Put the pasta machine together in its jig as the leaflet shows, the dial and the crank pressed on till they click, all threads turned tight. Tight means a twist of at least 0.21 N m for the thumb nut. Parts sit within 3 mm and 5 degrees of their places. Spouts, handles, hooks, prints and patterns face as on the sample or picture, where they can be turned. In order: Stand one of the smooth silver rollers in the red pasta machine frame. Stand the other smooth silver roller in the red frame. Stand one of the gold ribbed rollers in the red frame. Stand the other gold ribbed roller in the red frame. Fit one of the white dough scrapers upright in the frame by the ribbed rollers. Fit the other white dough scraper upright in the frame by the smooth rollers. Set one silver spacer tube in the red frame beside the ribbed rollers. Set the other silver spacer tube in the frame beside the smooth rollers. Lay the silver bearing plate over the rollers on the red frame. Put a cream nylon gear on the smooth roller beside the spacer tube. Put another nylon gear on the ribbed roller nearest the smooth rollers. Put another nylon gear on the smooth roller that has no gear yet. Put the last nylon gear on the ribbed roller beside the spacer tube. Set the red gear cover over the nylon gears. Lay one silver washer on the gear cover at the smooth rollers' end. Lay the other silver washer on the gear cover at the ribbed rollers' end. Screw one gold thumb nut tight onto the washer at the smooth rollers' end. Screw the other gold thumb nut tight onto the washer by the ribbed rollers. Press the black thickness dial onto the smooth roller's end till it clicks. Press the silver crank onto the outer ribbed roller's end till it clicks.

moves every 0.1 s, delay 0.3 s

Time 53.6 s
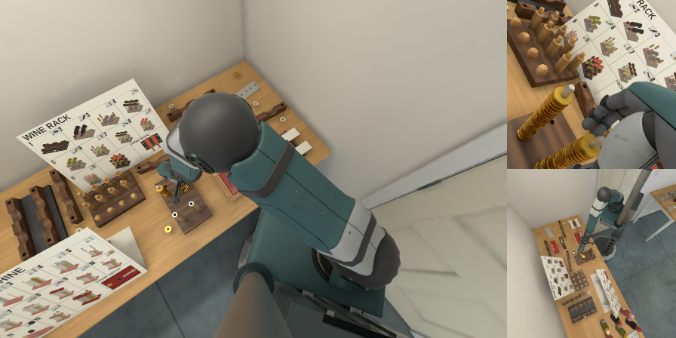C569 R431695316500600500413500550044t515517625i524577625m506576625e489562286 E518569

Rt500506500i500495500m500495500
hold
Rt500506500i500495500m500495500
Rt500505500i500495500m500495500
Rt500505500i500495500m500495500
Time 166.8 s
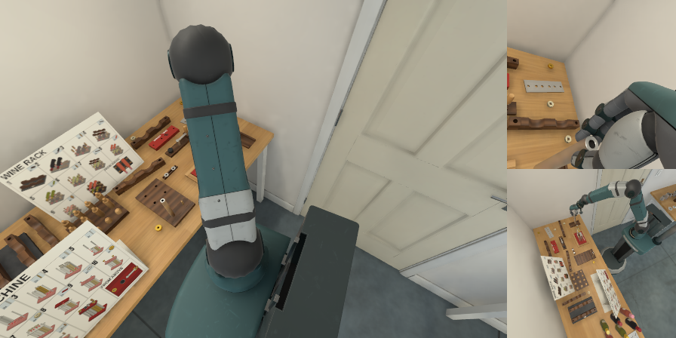C555 R456644439500600501479499598009t515533624i524557626m506557625e481547336 E435555

R501507499
R501509499
R501510498
R501509498
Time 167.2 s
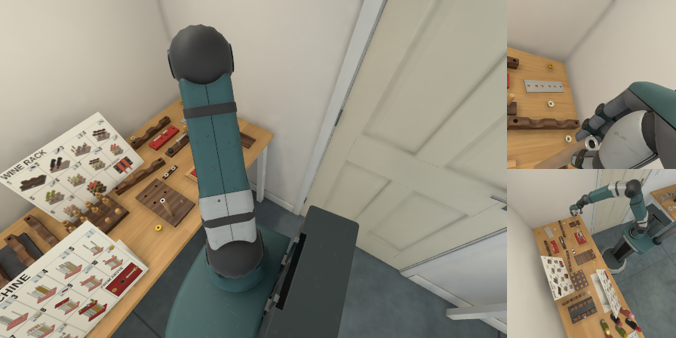C555 R456645438500600501479499598009t515533624i524557626m506557625e481548336 E435555

R501507498
R501505499
R500503499
hold
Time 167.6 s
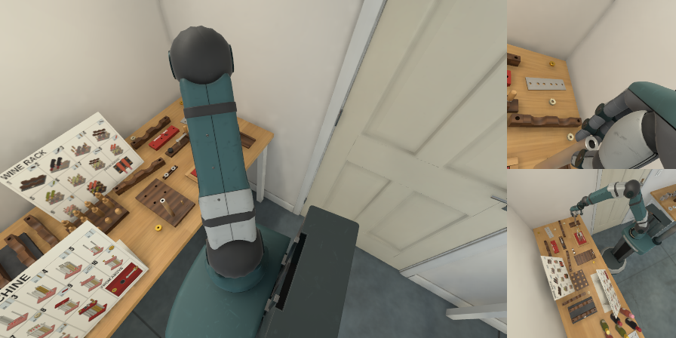C555 R456649438500600501479499598009t515533624i524557626m506557625e480549337 E435555

hold
hold
R501500499
hold
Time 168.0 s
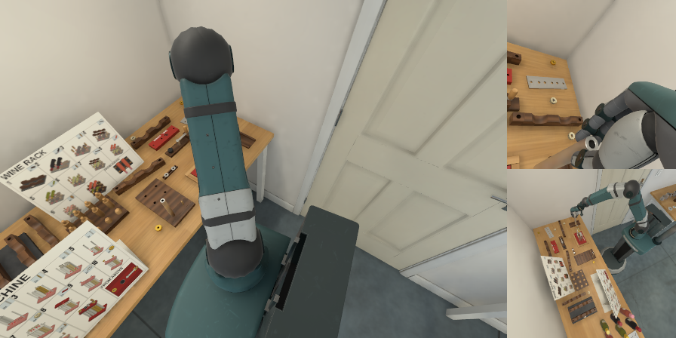C555 R456650437500600501479499598009t515533624i524557626m506557625e480549338 E435555

R501500498
R502500497
R503500496500501500500
R503501496
R502501496
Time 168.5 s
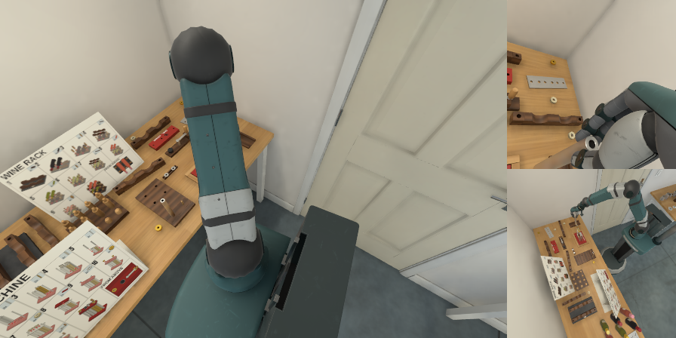C555 R457650437501600501479499598009t515533624i524557626m506557625e481548337 E435555

R501501497
R501500498
R501500498
hold
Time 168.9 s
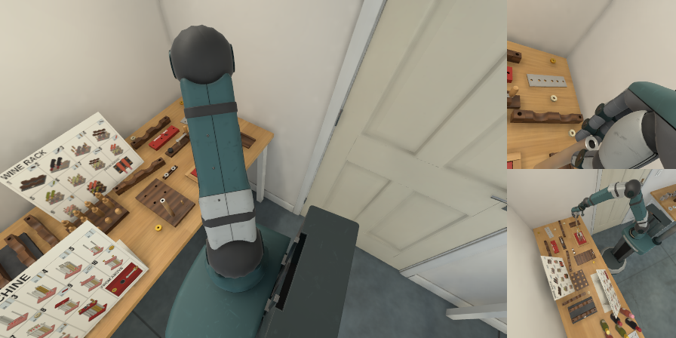C555 R458651435500600501480499598009t515533624i524557626m506557625e481548336 E435555

hold
hold
R500501500
R501503500
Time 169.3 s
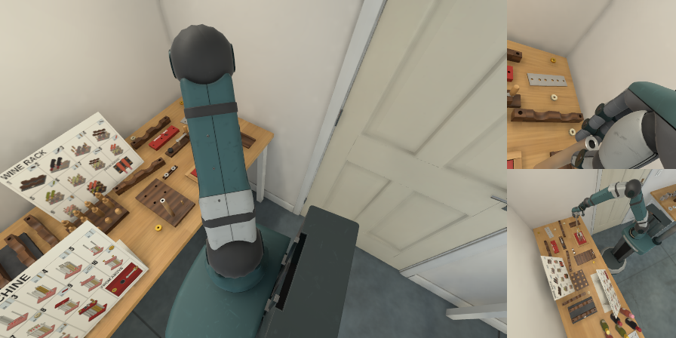C555 R458651435500600501480499598009t515533624i524557626m506557625e481548336 E435555

R501504500
R500504500
R500503499
R500502499
R500501500
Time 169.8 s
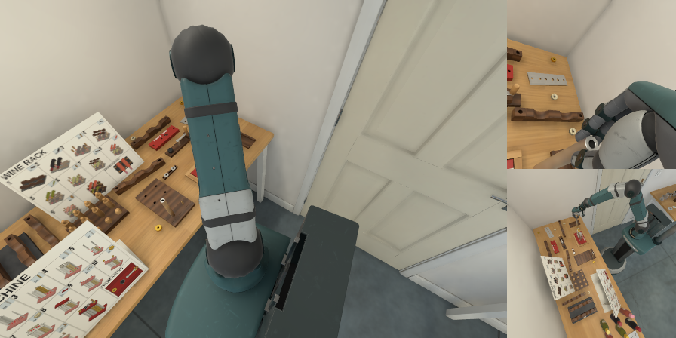C555 R458652435500600501480499598009t515533624i524557626m506557625e481548337 E435555

hold
hold
hold
R500505500
R500511500
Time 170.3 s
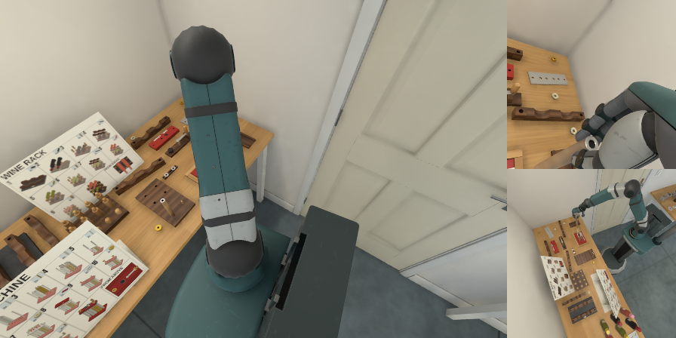C555 R458653435500600501480499598009t515533624i524557626m506557625e481548337 E435555

R500519500
R500525500
R500535499
R499542500
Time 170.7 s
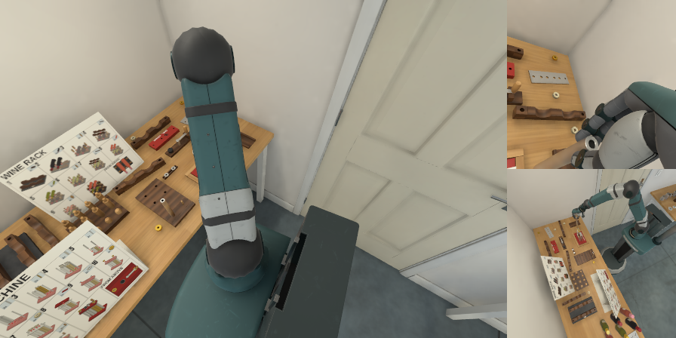C555 R458657435500600501480499598008t516533624i524557626m506556625e481550339 E435555

R499546500i499493498
R499547500
R500546499
R500544499
